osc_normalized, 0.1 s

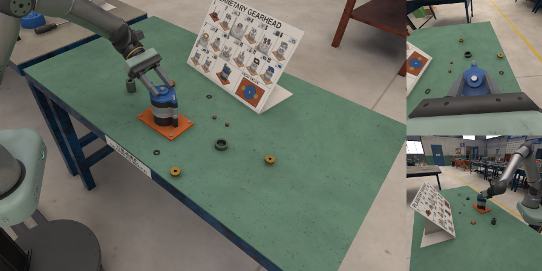R 544 137 956, 49 -67 -56, -81 -59 0, 47. Base. Camera 477 -624 1509, 18 68 -71, 97 -23 3

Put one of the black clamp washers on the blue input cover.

[-0.006, 0.007, 0.021, 0.000, 0.000, 0.000, 0.14, 0.000, 0.000, 0.000]
